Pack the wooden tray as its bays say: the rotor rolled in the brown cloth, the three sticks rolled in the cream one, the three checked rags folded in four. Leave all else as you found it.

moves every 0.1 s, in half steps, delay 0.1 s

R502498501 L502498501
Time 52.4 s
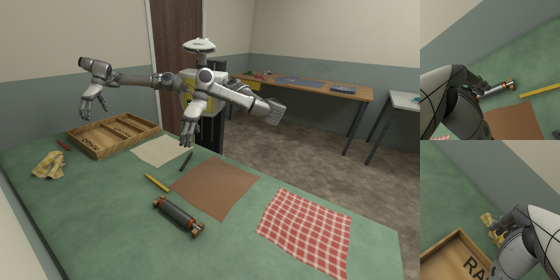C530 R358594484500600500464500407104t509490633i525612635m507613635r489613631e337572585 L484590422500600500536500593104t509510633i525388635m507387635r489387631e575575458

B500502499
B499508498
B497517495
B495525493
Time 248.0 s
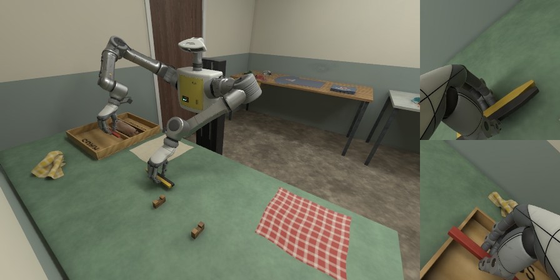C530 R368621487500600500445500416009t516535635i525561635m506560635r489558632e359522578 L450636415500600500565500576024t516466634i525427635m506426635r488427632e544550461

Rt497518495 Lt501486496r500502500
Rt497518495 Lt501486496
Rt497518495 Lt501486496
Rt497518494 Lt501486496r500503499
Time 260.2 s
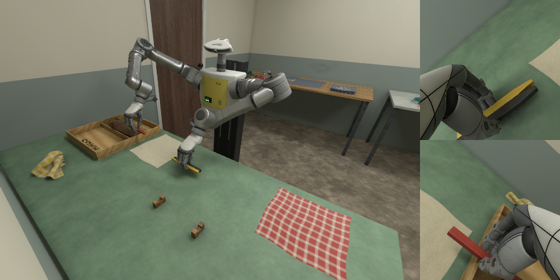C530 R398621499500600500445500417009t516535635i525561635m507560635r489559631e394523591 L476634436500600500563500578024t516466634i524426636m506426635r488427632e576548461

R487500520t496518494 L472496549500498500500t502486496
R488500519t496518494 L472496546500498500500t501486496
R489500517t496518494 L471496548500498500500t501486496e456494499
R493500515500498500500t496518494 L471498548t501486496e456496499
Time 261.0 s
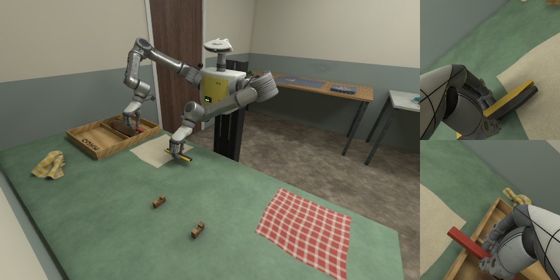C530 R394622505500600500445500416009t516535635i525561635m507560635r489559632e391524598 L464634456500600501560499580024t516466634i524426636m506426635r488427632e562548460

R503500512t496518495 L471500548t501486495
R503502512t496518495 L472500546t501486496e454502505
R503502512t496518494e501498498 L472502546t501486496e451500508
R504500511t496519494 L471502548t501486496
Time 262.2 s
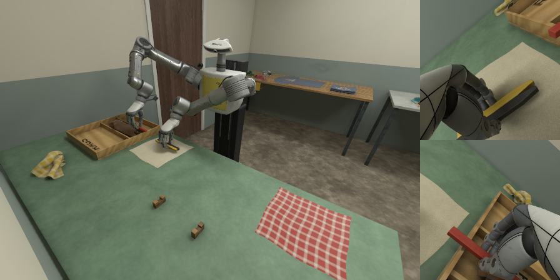C530 R396624512500600500445500416009t516535635i525561635m507560635r489559631e391523601 L444637485500600501560499580024t516466633i525427635m506426635r488427632e532551464

Rt496518494 Lt501486496
R504498501t496518494r500499500 Lt501486496
Rt496518494 Lt501486496
Rt496518494 Lt501486496
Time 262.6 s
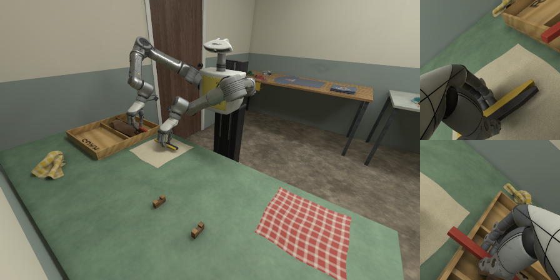C530 R396625512500600500445500416009t516535635i525561635m507560635r489559631e391523601 L443637487500600501560499580024t516466633i525427635m506426635r488427632e530551465

Rt496518494r500498499 Lt501486496
R504498501t496518494 L503496500t501486496
Rt496518495 Lt501486496
Rt496518494 Lt501486496
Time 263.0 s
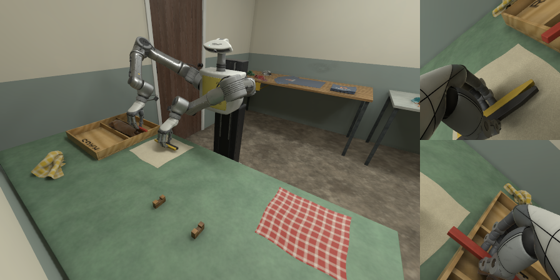C530 R396625512500600500445500416009t516535635i525561635m507560635r489559631e391523601 L443637487500600501560499580024t516466633i525427635m506426635r488427632e530551465

Rt496518494 Lt501486496
Rt496518494 Lt501486496
Rt496518494 Lt501486496
Rt496518494 Lt501486496
Rt496518494m499492496 Lt501486496
Rt496518494 Lt501486496
Rt497518494 Lt501486496
Rt497518495r500499500 Lt501486496
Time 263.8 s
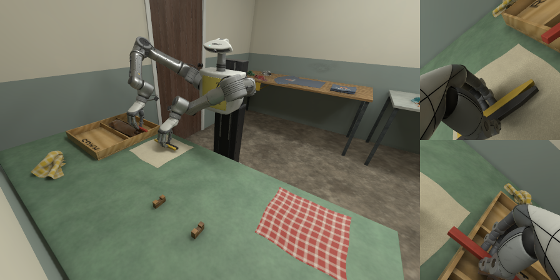C530 R397625512500600500445500416009t516535635i525561635m506560635r489559631e391523601 L443637486500600501560499580024t516466633i525427635m506426635r488427632e530551465

Rt497518495 Lt501486496
Rt497518494 Lt501486496
Rt496519494r500498499 Lt501486496
Rt496518494 Lt500486496
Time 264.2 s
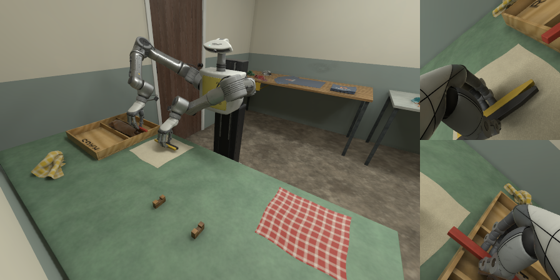C530 R397625512500600500445500416009t516535635i525561635m506560635r489559631e391523601 L443637487500600501560499580024t516466633i525427635m506426635r488427632e530551465

Rt496518494 Lt500486496r501503499
Rt496518494r500499500 Lt500486496i499509498
Rt496518494 Lt500486496
Rt496518494 Lt500486496
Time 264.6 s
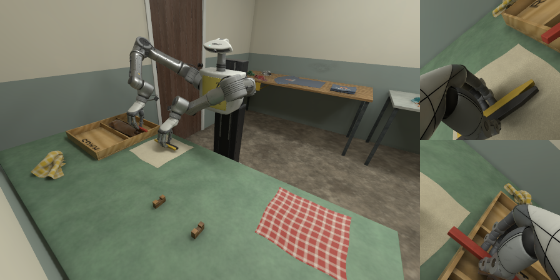C530 R397625512500600500445500416009t516535635i525561635m506560635r489559631e391523601 L443637487500600501560499580024t516466634i525427635m506426635r489427632e530551465

Rt496518494r500498499 Lt500486496
Rt496518494 Lt500486496i499510498
Rt496518494 Lt500486496
Rt496518494r500499500 Lt500486496
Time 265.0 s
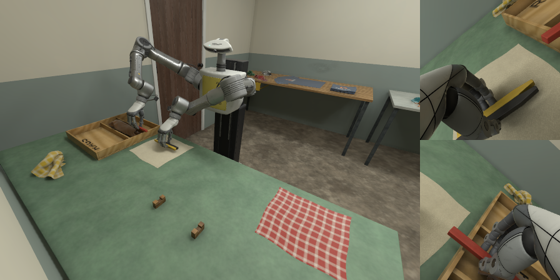C530 R397625512500600500445500416009t516535635i525561635m506560635r489558631e391523601 L443637487500600501560499580024t516466634i525427636m506426635r489427632e530551465

Rt496518494 Lt500486496
Rt496518495 Lt500486496
Rt496518495r500498499 Lt500486496
Rt496518495 Lt501486496r500502499
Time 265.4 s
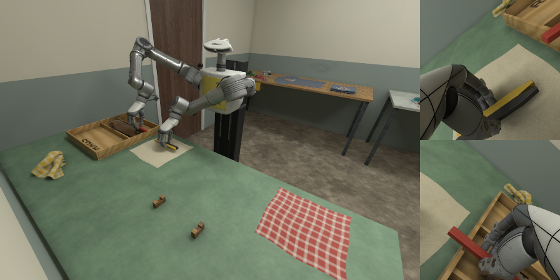C530 R397625512500600500445500416009t516535635i525561635m506560635r489559632e391523601 L443637487500600501560499580024t516466634i525427636m506426635r489427632e530551465

Rt496519494 Lt501486496
Rt496519494 Lt501486496
Rt496519494r500499500 Lt501486496r500502500
Rt496519494 Lt501486496
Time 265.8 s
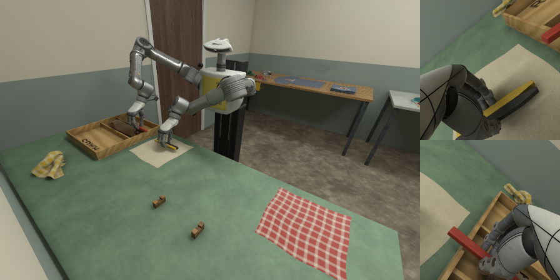C530 R397625512500600500445500416009t516535635i525561635m506560635r489558631e391523601 L443637486500600501560499580024t516466634i525427636m506426635r489427632e530551465

Rt496519494 Lt501486496
Rt496519494r500498499 Lt500486496r500503499
Rt496519494 Lt500486496
Rt496519494 Lt500486496
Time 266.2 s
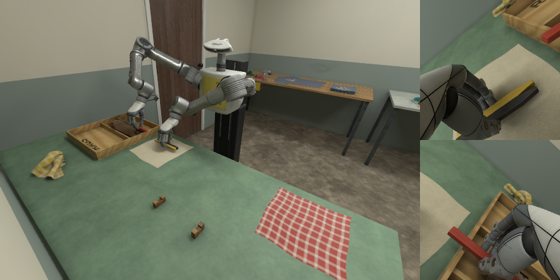C530 R397625512500600500445500416009t516535635i525561635m506560635r489558631e391523601 L443637487500600501560499580024t516466634i525427636m506426635r489427632e530551465

Rt496519494 Lt501486495
Rt496519494 Lt501486495r500502500
Rt496519494 Lt501486496
Rt496519494i499492497 Lt500486496
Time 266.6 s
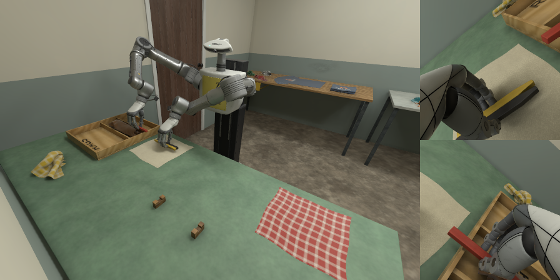C530 R397625512500600500445500416009t516535635i525561635m506560635r489558631e391523601 L443637487500600501560499580024t516466633i525426636m506426636r489427632e530551465

Rt496519494 Lt500487496r500504499
Rt496519494m500493497 Lt500486496
Rt496519494 Lt500486496
Rt496519494 Lt500486496r500503499
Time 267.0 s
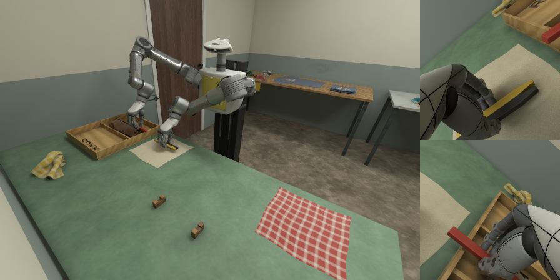C530 R397625512500600500445500416009t516535635i525561635m506560635r489559631e391523601 L443637487500600501560499580024t516466633i525426636m506426636r489427632e530551465

Rt496519494 Lt500486496
Rt496519494 Lt500486496
Rt496519494 Lt500486496
Rt496519494 Lt500486495
Rt496519494 Lt500486495
Rt496519494 L500502503500502500500t500486496
Rt496519494 L499506504500504500500t500486496
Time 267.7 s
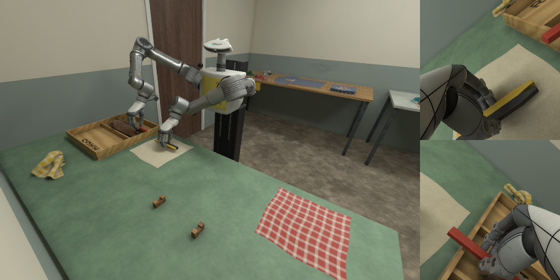C530 R397625512500600500445500416009t516535635i525561635m506560635r489559631e391523601 L443637487500600501560499580024t516466633i525426636m506426636r489427632e530551465

Rt496519494 L499510504500504500500t500486496
Rt496519494 L500508503500504500500t500486496
Rt496519494 L502508501t500486496r500502500
Rt496519494 L502506501t500486496
